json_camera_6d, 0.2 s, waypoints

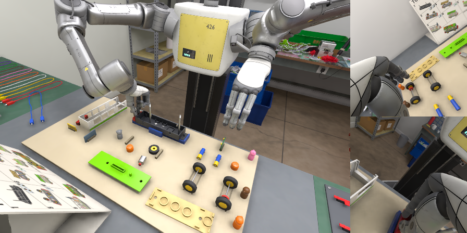R -155 -23 766, -6 80 59, 47 -50 73, 2, tips 16 33 134, 18 55 136, 7 47 80, -11 43 71. L 170 -15 526, -6 80 60, 47 -51 73, 104, tips 9 10 133, 25 -112 135, 6 -113 135, -11 -113 131. Base. Camera 505, 6 -80 -59
{"right": {"position": [-0.155, -0.023, 0.766], "rotation": [-0.879, -0.323, 0.351, 0.473, -0.499, 0.726], "gripper": 0.002, "thumb": [0.016, 0.033, 0.134], "index": [0.018, 0.055, 0.136], "middle": [0.007, 0.047, 0.080], "ring": [-0.011, 0.043, 0.071]}, "left": {"position": [0.170, -0.015, 0.526], "rotation": [-0.882, -0.324, 0.343, 0.468, -0.505, 0.725], "gripper": 0.104, "thumb": [0.009, 0.010, 0.133], "index": [0.025, -0.112, 0.135], "middle": [0.006, -0.113, 0.135], "ring": [-0.011, -0.113, 0.131]}, "base": [0.000, 0.000, 0.000]}

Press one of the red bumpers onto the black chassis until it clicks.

{"right": {"position": [-0.155, -0.017, 0.770], "rotation": [-0.879, -0.323, 0.352, 0.474, -0.498, 0.726], "gripper": 0.000, "thumb": [0.017, 0.038, 0.134], "index": [0.018, 0.055, 0.136], "middle": [0.007, 0.047, 0.080], "ring": [-0.011, 0.043, 0.071]}, "left": {"position": [0.171, -0.016, 0.526], "rotation": [-0.882, -0.324, 0.343, 0.468, -0.505, 0.725], "gripper": 0.104, "thumb": [0.009, 0.010, 0.133], "index": [0.025, -0.112, 0.135], "middle": [0.006, -0.113, 0.135], "ring": [-0.011, -0.113, 0.131]}, "base": [0.000, 0.000, 0.000]}
